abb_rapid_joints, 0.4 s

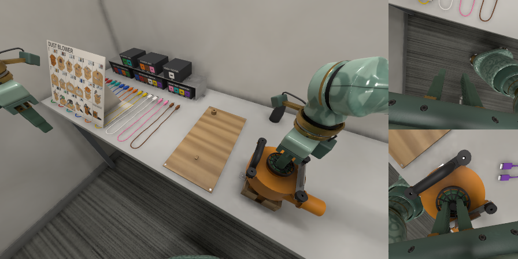R joints 119 59 -102 136 132 -105 68, 367 -228 965, 0 -2 -100, 64 -77 1, 14. L joints 112 75 -86 109 145 -130 53, 440 397 1023, 0 -1 -100, -48 -88 1, 30. Torso joints 259. Base. Head 0 48. Camera 178 0 1292, 67 0 -74, 0 -100 0
T_ROB_R: MoveAbsJ [119.3,59.3,-102.1,135.6,132.1,-105.2,68.3], vmax, fine, tool0;
T_ROB_R: g_MoveTo 14.4;
T_ROB_L: MoveAbsJ [112.2,75.0,-85.6,109.2,145.0,-129.6,53.2], vmax, fine, tool0;
T_ROB_L: g_MoveTo 30.5;
Set_torso [259.2];
Set_base [0.0,0.0,0.0];
Set_head [0.0,47.9];

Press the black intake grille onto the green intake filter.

T_ROB_R: MoveAbsJ [117.3,59.3,-102.7,135.8,129.4,-104.1,68.1], vmax, fine, tool0;
T_ROB_R: g_MoveTo 0.0;
T_ROB_L: MoveAbsJ [112.3,74.7,-85.7,109.0,145.1,-129.7,53.3], vmax, fine, tool0;
Set_base [0.0,0.2,0.0];
